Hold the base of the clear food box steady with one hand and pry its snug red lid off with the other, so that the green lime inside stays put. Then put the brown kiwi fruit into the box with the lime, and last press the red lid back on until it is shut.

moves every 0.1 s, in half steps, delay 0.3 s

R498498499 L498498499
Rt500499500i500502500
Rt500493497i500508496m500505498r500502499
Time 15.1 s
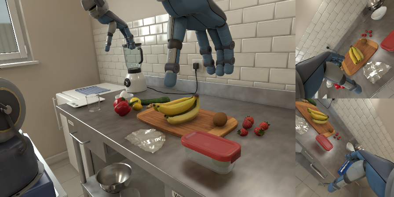C516 R515511323500600500577500564081t513490603i518589604m503590605r489590602e420449283 L477502424500600500423500436080t513510603i518411604m503411605r489410602e380432388

Rt500486492i500515491m500512493r500508496
Rt499483488i500517488m500516489r500512493
Rt499486489i500515488m500515489r500517488
Rt500492492m500510492
Rr500508493
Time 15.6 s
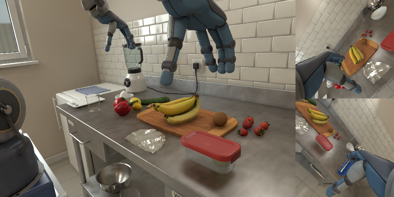C516 R515511323500600500577500564081t512477596i518602598m503601599r489597598e420449283 L477502424500600500423500436080t513510603i518411604m503411605r489410602e380432388

Ri500502498
Rt501500500i500499501m500499501r500499500
R501506513t500502502i500500501m500499500r500497503 L503510497495500495500
R505518535t500507505i500496503m500497501 L514528493489498489500
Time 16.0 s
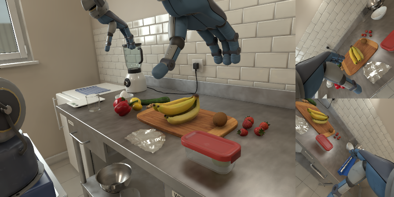C516 R515511323500600500577500564081t512469589i518610590m503610591r489610588e420449283 L477502424500600500423500436080t513510603i518411604m503411605r489410602e380432388

R509532558502500499500t500503503m500497503 L527550491480498482500
R515544576t500506504i500495503m500498501 L537564487473498476500
R514540572502500499500t500516509i500489505m500495502 L532560488475498477500
R509528550t500501501i500499501m500499501 L523542492482498483500
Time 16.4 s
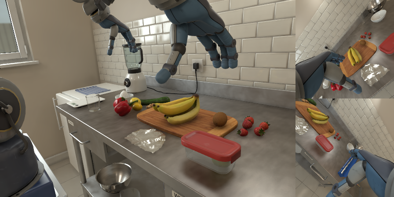C516 R516515330500600501577499564081t513473592i518606592m503608593r489607591e424447286 L480508423508599492423500436080t513510603i518411604m503411605r489410602e383432390

R505518535t500508505i500495503m500496503 L516530494487500488500
R502516532501500498500t500490494i500506497m500502500 L514526493489500489500
R504516530t500492495 L512526493490500489500
R504516530 L514526493490500491500
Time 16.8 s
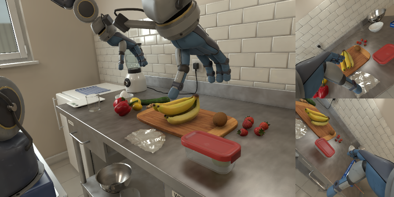C516 R519522342501600502577499564081t513481598i518601596m503605595r489607591e433444292 L487518420521595477424501435080t513510603i518411604m503411605r489410602e390433393

R504516532502500499500 L514528493488498491500
R505518535 L514530493487498488500
R507520537 L516530494487498488500
R506522539501500498500 L519530493487498486500e512524588
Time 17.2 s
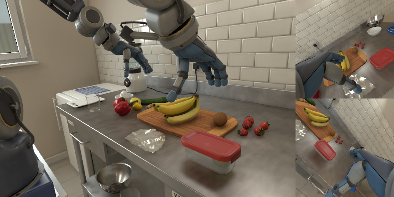C516 R521526349501600502577497564081t513473593i518606593m503606594r489607591e438443296 L491524419528591470425501434080t513510603i518411604m503411605r489410602e394434400

R506522539 L519530491485500486500e515530585
R506520539 L519532493485500486500
R509526550502500499500 L523544490482498483500e530552597
R513536566 L532558488477498479500e542574613
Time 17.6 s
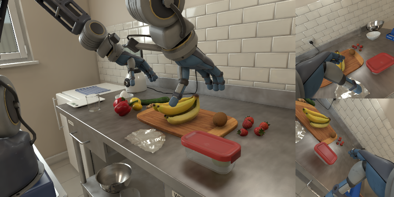C516 R522532358502600503577497564081t513473593i518606593m503606594r489607591e444442303 L495531418536585462426502433080t513510603i518411604m503411605r489410602e397439418

R515542576502498499500 L537566485473498476500e552594613
R515544576503498497500 L537568485474498474500e556606602
R513546574 L537570485474498474500e558612586
R510540565 L532562488477498479500e551602563
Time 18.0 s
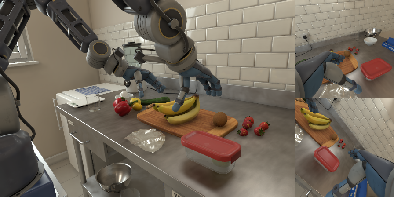C516 R526539371503600504577495564081t513473593i518606593m503606594r489607591e455442314 L503543415548571449427501432080t513510603i518411604m503411605r489410602e405454441

R505530543501500498500 L521542491483498485500e535572538
R503520526502500499500e528514518 L512528493490498491500e523548523
R503518519e530518496 L512522495492500492500e519540515
R503518519e531522492 L511522497492500492500e519540513
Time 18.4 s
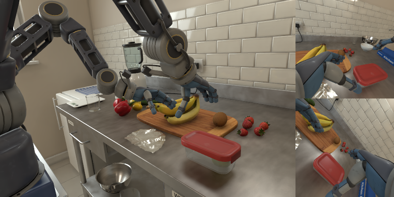C516 R528548384504600506576493564081t513473593i518606593m503606594r489607591e465444328 L510555412559554440428501431080t513510603i518411604m503411605r489410602e416475455

R501518519501500498500e531522492 L511522497492498492500e517540513
R501518519e531522492 L512522495491498494500e518540511
R503518519e531524494 L512522495491500494500e518540509
R503520521e533526494 L514526495492500492500e518544509
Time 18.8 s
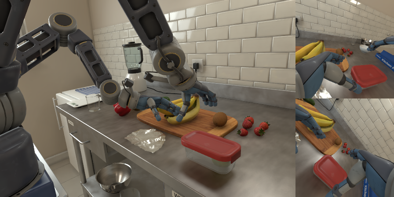C516 R529552389504600507576492564081t513473593i518606593m503606594r489607591e471448327 L513560411562546437428501430080t513510603i518411604m503411605r489410602e420483458

R504536524502500499500e551542489 L522540494487498486500e521580520
R505554528e569564483 L529556491480498482500e522618527
R503556521e564568476 L527556491481498485500
R499542510502500499500e547558473 L519542493489500489500
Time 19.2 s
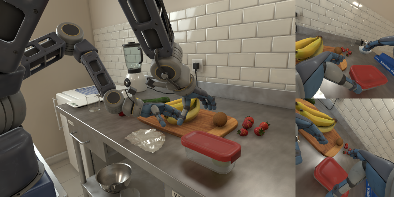C516 R530558394505600507576492564081t513473593i518606593m503606594r489607591e479454326 L517566410566537434429501430080t513510603i518411604m503411605r489410602e424495461

R498520501e524534481 L509520496494500492500
Re508514492
R498498499
hold
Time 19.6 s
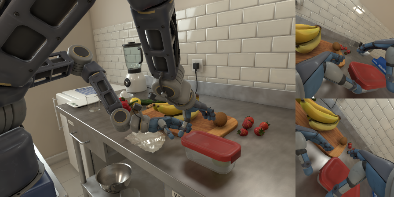C516 R531568397505599508576490564081t513473593i518606593m503606594r489607591e490466321 L522575409569524431429500429080t513510603i518411604m503411605r489410602e426513464

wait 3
R497496497 L496496499
hold
hold
L499498498
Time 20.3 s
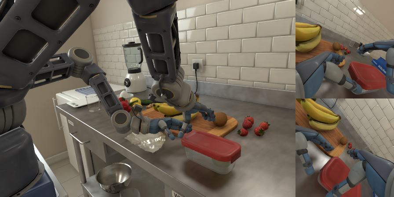C516 R531568397506599509576490564081t513473593i518606593m503606594r489607591e490466320 L522575409569523431429500429080t513510603i518411604m503411605r489410602e426513464

hold
R498500499 L502504494
R498508499e510514494 L510516484
R499516498e516524488 L517526474
R499520496e519530484 L523532467
